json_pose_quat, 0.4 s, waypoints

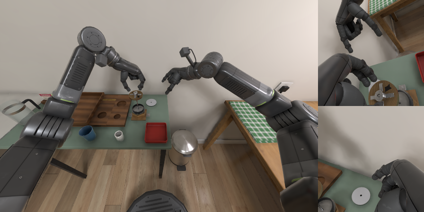R 579 -117 192, -1 61 -79, 100 1 0, 61, tips 15 -5 124, 15 98 125, 6 44 74, -10 40 66, -22 39 59. L 560 36 205, -1 0 -100, -22 98 0, 36, tips 15 -22 124, 24 -73 125, 6 -72 125, -10 -40 66, -21 -39 59. Base. Camera 141 -14 499, 69 -12 -71, -15 -99 2
{"right": {"position": [0.579, -0.117, 0.192], "rotation": [0.232, -0.667, -0.670, -0.228], "gripper": 0.061, "thumb": [0.015, -0.005, 0.124], "index": [0.015, 0.098, 0.125], "middle": [0.006, 0.044, 0.074], "ring": [-0.010, 0.040, 0.066], "little": [-0.022, 0.039, 0.059]}, "left": {"position": [0.560, 0.036, 0.205], "rotation": [0.003, 0.110, -0.994, -0.001], "gripper": 0.036, "thumb": [0.015, -0.022, 0.124], "index": [0.024, -0.073, 0.125], "middle": [0.006, -0.072, 0.125], "ring": [-0.010, -0.040, 0.066], "little": [-0.021, -0.039, 0.059]}, "base": [0.000, 0.000, 0.000]}

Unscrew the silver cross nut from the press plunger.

{"right": {"position": [0.579, -0.116, 0.191], "rotation": [0.232, -0.667, -0.670, -0.227], "little": [-0.021, 0.039, 0.059]}, "left": {"position": [0.562, 0.036, 0.201], "rotation": [-0.001, 0.102, -0.995, -0.001], "gripper": 0.034, "thumb": [0.015, -0.024, 0.124], "index": [0.024, -0.071, 0.125], "middle": [0.006, -0.071, 0.125], "little": [-0.021, -0.039, 0.060]}}
